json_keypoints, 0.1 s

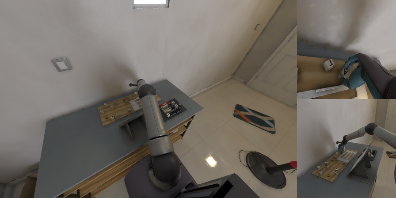R 781 -251 789, 0 0 -100, 86 -50 0, 30, tips 15 24 124, 24 69 126, 6 69 125, -10 41 66, -21 39 59. Base. Head -31 44. Camera 14 111 1518, 61 -36 -70, -51 -86 0
{"arm": {"points": [780.7, -250.4, 909.4, 759.0, -237.9, 789.4, 802.4, -263.2, 789.5], "thumb": [15.2, 23.9, 124.2], "index": [24.0, 69.3, 125.5], "middle": [6.1, 69.0, 125.1], "ring": [-9.7, 40.6, 66.4], "little": [-21.3, 38.8, 59.3]}, "base": [0.0, 0.0, 0.000], "head": [-0.537, 0.776]}

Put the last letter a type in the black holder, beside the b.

{"arm": {"points": [780.3, -250.9, 908.0, 762.7, -240.9, 788.0, 797.9, -261.3, 788.0], "thumb": [15.2, 27.9, 124.2], "index": [24.0, 63.4, 125.5], "middle": [6.1, 64.1, 125.1], "ring": [-9.8, 40.6, 66.0], "little": [-20.8, 38.8, 58.5]}, "base": [0.2, 0.0, 0.000]}
